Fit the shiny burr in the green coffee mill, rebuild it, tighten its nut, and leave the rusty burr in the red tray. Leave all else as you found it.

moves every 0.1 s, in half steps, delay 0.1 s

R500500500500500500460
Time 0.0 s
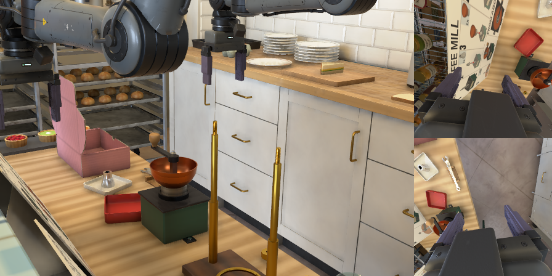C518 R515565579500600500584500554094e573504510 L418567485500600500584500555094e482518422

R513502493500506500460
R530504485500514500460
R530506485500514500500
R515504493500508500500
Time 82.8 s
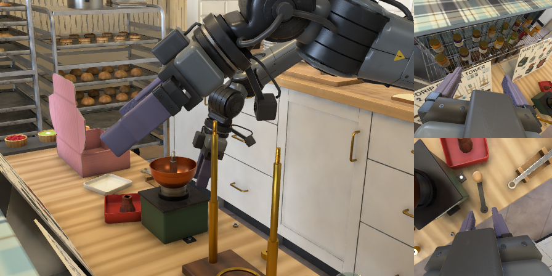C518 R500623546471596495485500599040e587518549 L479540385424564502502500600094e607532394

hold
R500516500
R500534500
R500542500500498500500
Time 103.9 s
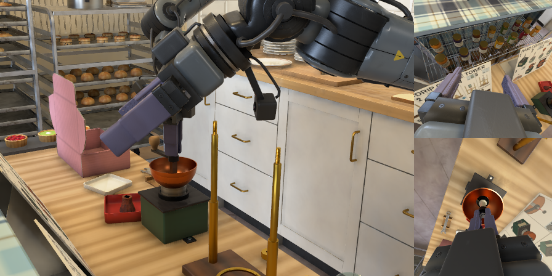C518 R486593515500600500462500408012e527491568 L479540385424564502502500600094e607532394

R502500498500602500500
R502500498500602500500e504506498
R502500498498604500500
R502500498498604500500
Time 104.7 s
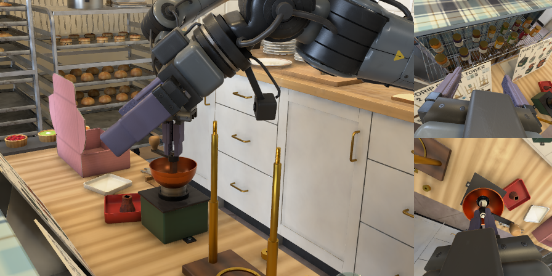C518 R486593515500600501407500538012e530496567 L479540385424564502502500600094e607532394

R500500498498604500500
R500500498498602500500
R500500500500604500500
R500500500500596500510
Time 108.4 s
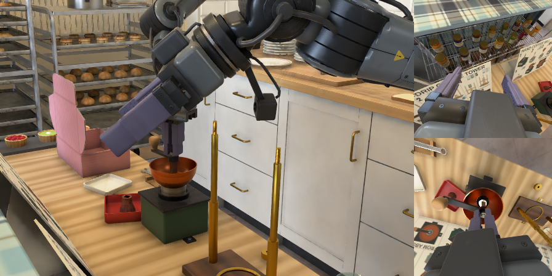C518 R486593515500600500588500452012e523487568 L479540385424564502502500600094e607532394

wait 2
R500500500500546500500
R500500500500592500500
R502500500500608500500
R502500500500610500500
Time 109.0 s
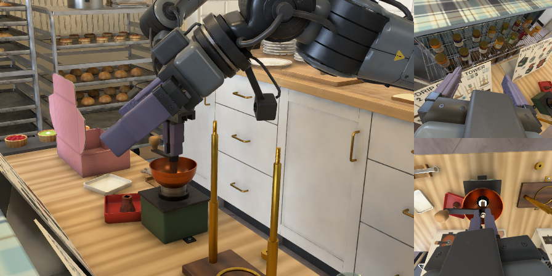C518 R486593515500600500559500419012e524488568 L479540385424564502502500600094e607532394

R500500500500610500500e504504500
R500500500500610500500
R500500500500610500500
R500500500500610500500
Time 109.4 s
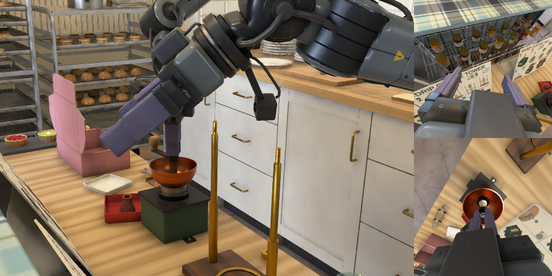C518 R486593515500600500479500402012e525490568 L479540385424564502502500600094e607532394

R502500500500610500500
R500500500500610500500
R500500500500610500500
R500500500500610500500
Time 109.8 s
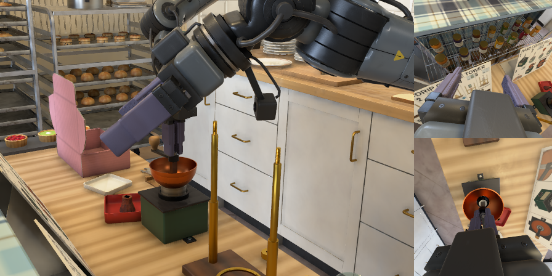C518 R486593515500600500413500450012e528492568 L479540385424564502502500600094e607532394

R500500500500610500500
R500500500500610500500
R500500500500610500500
R500500500500610500500
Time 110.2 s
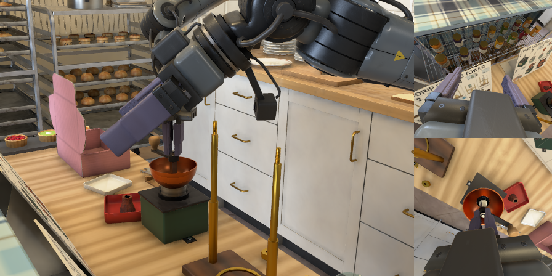C518 R486593515500600500405500531012e530495567 L479540385424564502502500600094e607532394

R500500500500610500500
R500500500500610500500
R500500500500610500500
R500500500500602500510
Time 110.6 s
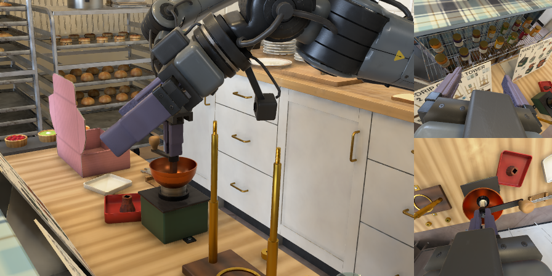C518 R486593515500600500460500592012e533499566 L479540385424564502502500600094e607532394

R500500500500562500509
R500500500500522500500
hold
R502500498500492500500
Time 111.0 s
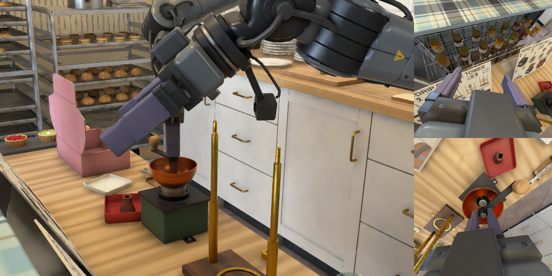C518 R486593515500600500498500600022e535501565 L479540385424564502502500600094e607532394

R500500498500452500500
R500500500500412500500
R500500502500394500500
R500500502500390500500
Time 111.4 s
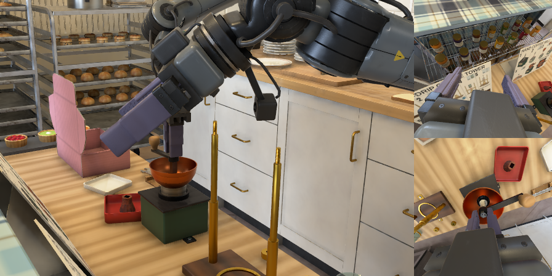C518 R486593515500600500454500589021e533500566 L479540385424564502502500600094e607532394

R500500500500390500500
R498500498500390500500
R500500500500390500500
R500500500500390500500
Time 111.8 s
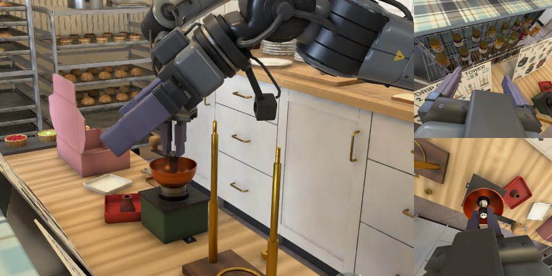C518 R486593515500600500403500525021e531496567 L479540385424564502502500600094e607532394

R500500500500392500500
R500500500500390500500
R500498502500390500500
R500500500500390500500
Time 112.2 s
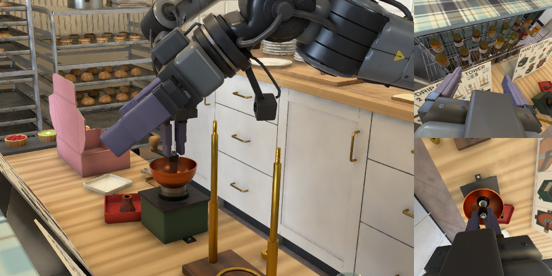C518 R486593515500600500417500445021e528493567 L479540385424564502502500600094e607532394

R500500500500390500500
R500500500500390500500
R500500500500390500500
R500500500500390500500
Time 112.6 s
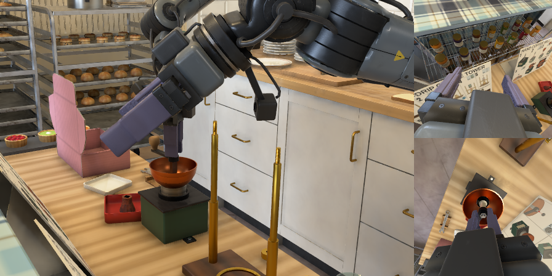C518 R486593515500600500485500401021e526491568 L479540385424564502502500600094e607532394

R500500500500390500500
R500500500500390500500
R500500500500390500500
R500500500500398500500
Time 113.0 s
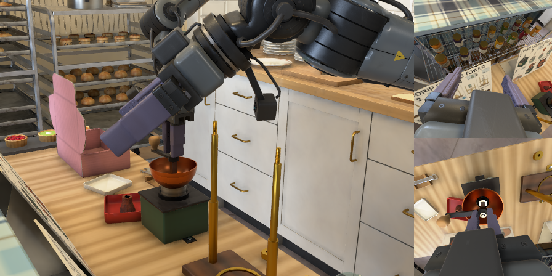C518 R486593515500600500564500423021e524488568 L479540385424564502502500600094e607532394

R500498500500438500500
R500500500500478500500
hold
R500500498500500500479
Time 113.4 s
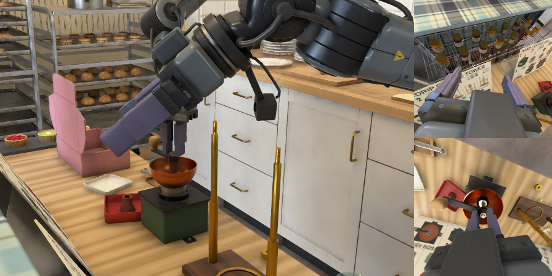C518 R486593515500600500588500453021e523487568 L479540385424564502502500600094e607532394

hold
hold
hold
hold
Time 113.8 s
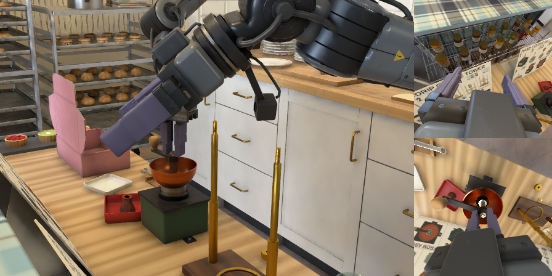C518 R486593515500600500588500453020e523487568 L479540385424564502502500600094e607532394

hold
hold
hold
R502500500498548500500
R502500500498594500500
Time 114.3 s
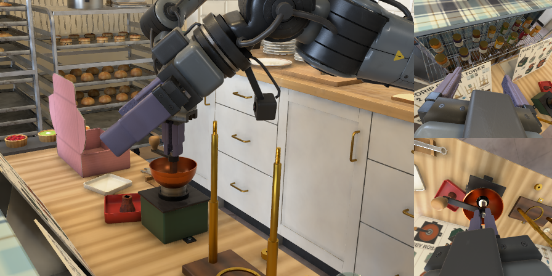C518 R486593515500600500586500448012e523487568 L479540385424564502502500600094e607532394

R502500500500608500500e504506498
R502500500500610498500
R502500500500610498500
R502500500500610500500
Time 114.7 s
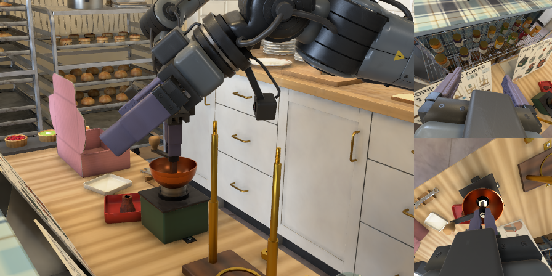C518 R486593515500600500520500402012e524489568 L479540385424564502502500600094e607532394

R502500500500610500500
R502500500500610500500
R502500500500610500500
R502500498500608500500
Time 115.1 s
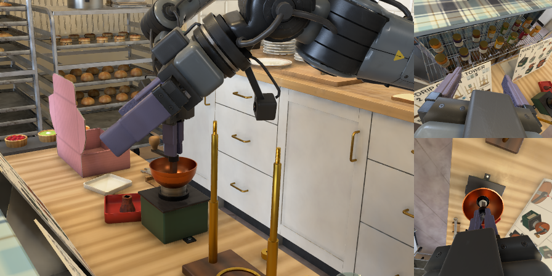C518 R486593515500600500441500420012e527491568 L479540385424564502502500600094e607532394

R502500498498610500500
R502500498498610500500
R502500498500610500500
R500500498500610500500
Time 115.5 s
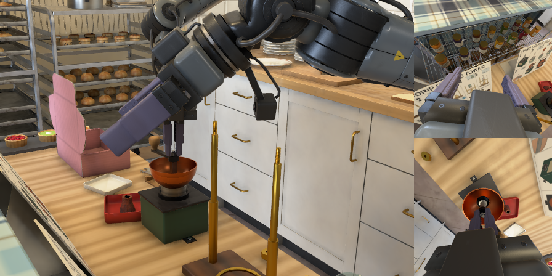C518 R486593515500600500400500490012e529494568 L479540385424564502502500600094e607532394

R500500498498610500500
R500500498498610500500
R500500498498608500500
R500500498498610500500
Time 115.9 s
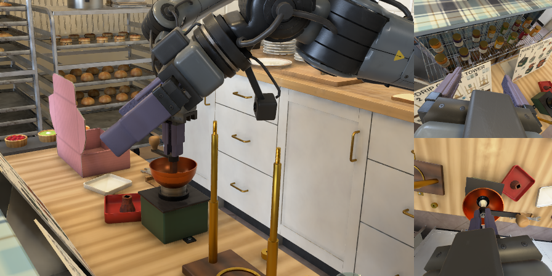C518 R486593515500600500426500567012e532497566 L479540385424564502502500600094e607532394

R500500500500610500500e508510497
R500500500500602500510
R500500500500562500509
R500500500498522500500
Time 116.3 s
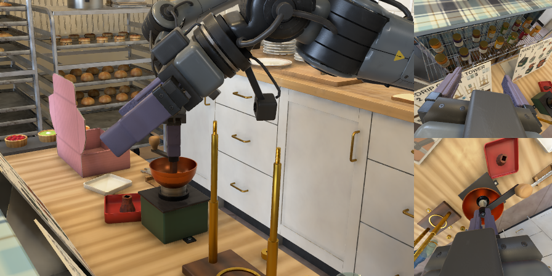C518 R486593515500600501493499600012e534500565 L479540385424564502502500600094e607532394

hold
R500500500500500500500
hold
R500500500500492500500
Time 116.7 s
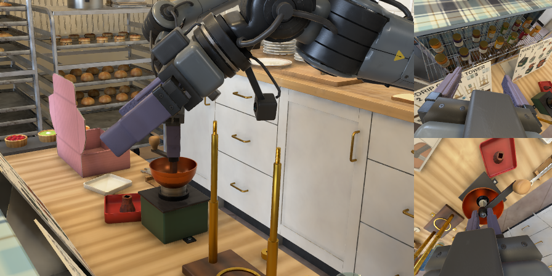C518 R486593515500600500498500600021e535500565 L479540385424564502502500600094e607532394

R500500500500454500500
R500500500500412500500
R500500500500392500500
R500500500500390500500
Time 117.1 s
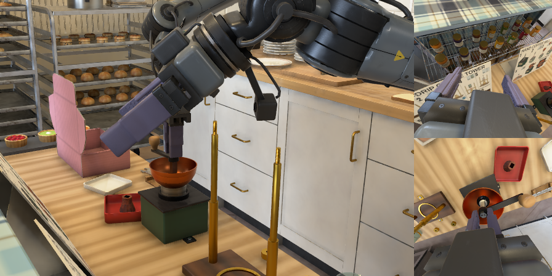C518 R486593515500600500454500589021e533499566 L479540385424564502502500600094e607532394

R500500500500390500500
R500500500500390500500
R500500500500390500500
R500500500500390500500
